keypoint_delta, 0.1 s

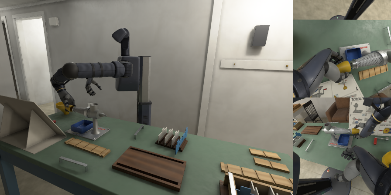R -399 271 1208, 70 71 -7, -36 26 -90, 66, tips 15 6 124, 21 88 126, 4 88 125, -12 88 122, -27 88 110. L -515 343 978, 39 54 -75, -27 -71 -65, 32, tips 16 -20 124, 21 -69 126, 4 -66 125, -12 -61 122, -28 -63 109. Base. Camera 487, 1 25 97, 100 -3 0

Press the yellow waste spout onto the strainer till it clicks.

R500500500501499504498501496t499500500i500500500m500500500r500501500l499502499 L502502500505508509497487490t503470491i500519494m501509496r500500500l500500500 B500500500
